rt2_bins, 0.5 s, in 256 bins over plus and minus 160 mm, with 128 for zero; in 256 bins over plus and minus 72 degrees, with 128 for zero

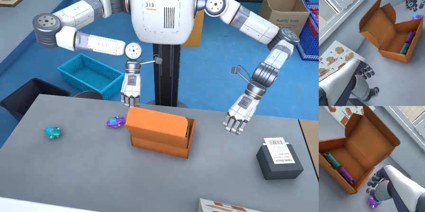R 438 -65 887, 0 -2 -100, 100 8 0, 7, tips 15 35 125, 21 55 126, 4 60 126, -13 56 122, -27 57 109. L 504 327 896, 0 0 -100, -80 61 0, 37, tips 15 -21 124, 21 -73 125, 4 -73 125, -13 -73 122, -27 -76 109. Base. Camera 1093 138 1608, -67 -11 -74, -14 99 -1

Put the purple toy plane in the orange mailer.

0 132 105 117 129 128 139 142 128 111 128 128 145 128 128 144 128 128 145 128 126 146 128 128 128 128 128 128 128 158 128 128 128 128 128 128 128 128 128 128 128 128 128 128 128 128 128 128
